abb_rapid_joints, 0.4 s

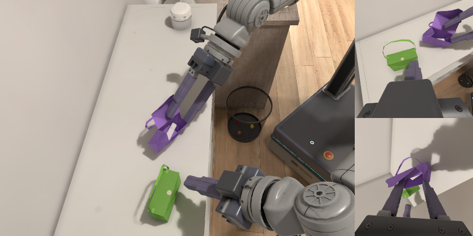R joints 1 118 148 4 -40 -77, 900 -171 1130, 77 4 -64, -62 29 -73, 42. L joints -3 225 238 48 -72 -75, 977 -40 1130, 27 -72 -64, -94 -35 0, 0. Torso joints 793. Camera 1062 99 1615, -26 -46 -85, -78 62 -10
T_ROB_R: MoveAbsJ [0.8,117.8,147.9,4.2,-39.7,-76.7], vmax, fine, tool0;
T_ROB_R: g_MoveTo 41.9;
T_ROB_L: MoveAbsJ [-2.5,225.0,237.6,48.2,-72.4,-75.3], vmax, fine, tool0;
T_ROB_L: g_MoveTo 0.0;
Set_torso [793.0];

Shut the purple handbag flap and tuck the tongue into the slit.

T_ROB_R: MoveAbsJ [3.4,118.3,147.7,14.3,-43.8,-53.5], vmax, fine, tool0;
T_ROB_R: g_MoveTo 42.0;
T_ROB_L: MoveAbsJ [-3.0,219.4,232.0,48.6,-70.4,-73.3], vmax, fine, tool0;
